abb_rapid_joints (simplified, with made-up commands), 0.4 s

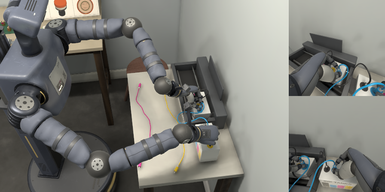R joints 68 26 -58 62 70 -48 36, 747 -105 123, 3 57 -82, 100 1 4, 0, tips 16 36 124, 17 58 126, 7 44 65, -10 42 58, -22 41 52. L joints 96 7 -112 73 50 -74 147, 715 22 123, 49 -28 -83, -54 -84 -3, 0, tips 15 -37 125, 16 -59 126, 6 -44 65, -10 -42 58, -22 -41 52. Torso joints 599. Base. Camera 595 -853 1190, -9 65 -76, 99 10 -3
T_ROB_R: MoveAbsJ [67.6,26.2,-57.5,61.7,70.4,-48.4,35.7], v10, fine, tool0;
T_ROB_R: g_MoveTo 0.4;
T_ROB_R: Set_thumb [15.7,35.6,124.4];
T_ROB_R: Set_index [16.5,57.7,126.4];
T_ROB_R: Set_middle [6.5,44.4,65.0];
T_ROB_R: Set_ring [-10.0,42.2,57.9];
T_ROB_R: Set_little [-22.0,40.8,52.5];
T_ROB_L: MoveAbsJ [95.8,7.3,-111.7,72.7,49.8,-74.0,147.4], v10, fine, tool0;
T_ROB_L: g_MoveTo 0.0;
T_ROB_L: Set_thumb [15.3,-37.0,124.8];
T_ROB_L: Set_index [16.2,-59.1,126.2];
T_ROB_L: Set_middle [6.1,-44.5,64.6];
T_ROB_L: Set_ring [-10.3,-42.4,57.5];
T_ROB_L: Set_little [-21.5,-41.1,52.4];
Set_torso [598.5];
Set_base [0.0,0.0,0.0];

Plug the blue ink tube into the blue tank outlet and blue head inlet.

T_ROB_R: MoveAbsJ [67.1,25.7,-57.5,60.7,70.5,-47.8,34.9], v20, fine, tool0;
T_ROB_R: g_MoveTo 0.0;
T_ROB_R: Set_thumb [16.0,46.7,121.4];
T_ROB_R: Set_index [17.5,46.2,122.4];
T_ROB_R: Set_middle [6.5,44.4,64.0];
T_ROB_R: Set_ring [-10.5,42.9,57.1];
T_ROB_R: Set_little [-21.0,41.8,51.4];
T_ROB_L: MoveAbsJ [94.9,7.0,-111.9,71.8,49.3,-73.5,147.5], v20, fine, tool0;
T_ROB_L: Set_thumb [16.6,-50.1,120.8];
T_ROB_L: Set_index [17.8,-46.1,122.2];
T_ROB_L: Set_middle [6.1,-44.5,63.6];
T_ROB_L: Set_ring [-10.4,-42.5,57.1];
T_ROB_L: Set_little [-21.5,-41.1,51.4];
